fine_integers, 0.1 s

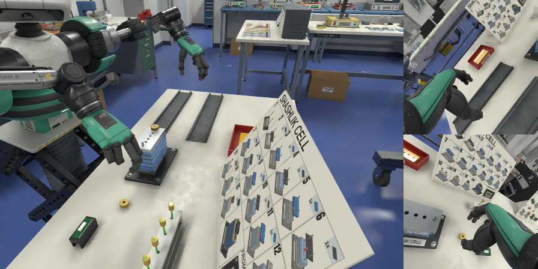R 434 -154 118, 0 0 -100, 99 -17 0, 50, tips 15 14 124, 24 79 126, 6 79 126, -10 40 66, -22 39 60. L 415 321 183, 0 -1 -100, -98 21 0, 77, tips 15 -1 124, 24 -93 125, 7 -93 126, -10 -40 66, -22 -39 59. Base. Camera 777 -516 496, -30 78 -54, 93 36 0
43353,-15362,11840,-23996,-20275,31,5021,1483,1401,12433,2386,7900,12578,644,7944,12553,-1010,3992,6586,-2163,3876,5958,41451,32144,18258,19705,-24395,44,7671,1494,-85,12442,2411,-9252,12534,669,-9260,12557,-980,-4049,6560,-2159,-3881,5942,0,0,0

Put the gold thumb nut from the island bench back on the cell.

43594,-17532,9308,-22331,-22096,33,4995,1489,1411,12435,2301,7925,12574,638,7929,12569,-1014,3991,6533,-2141,3878,5962,41463,32157,18239,19709,-24395,27,7697,1499,-34,12437,2409,-9269,12532,667,-9277,12558,-987,-4080,6491,-2139,-3875,5943,-6,1,-3
